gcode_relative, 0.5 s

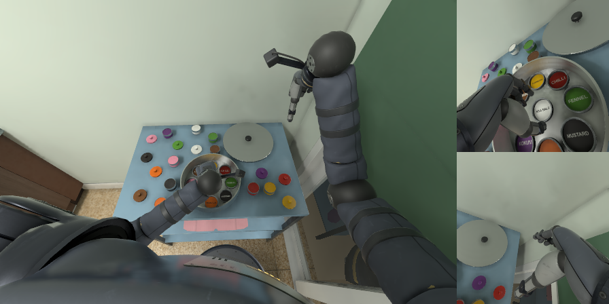R 574 -54 371, 0 0 -100, 100 0 0, 96, tips 15 -12 123, 21 106 124, 4 106 125, -13 107 122, -28 104 102. L 408 169 59, 0 0 -100, -86 -51 0, 38, tips 15 -11 125, 15 -83 125, 6 -44 75, -10 -40 66, -21 -39 59. Base. Camera 120 19 719, 55 15 -82, 27 -96 0

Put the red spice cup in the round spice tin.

T2 G91 G1 X5.6 Y-39.9 Z24.6 A0.0 B0.1 C-0.5 S37.6
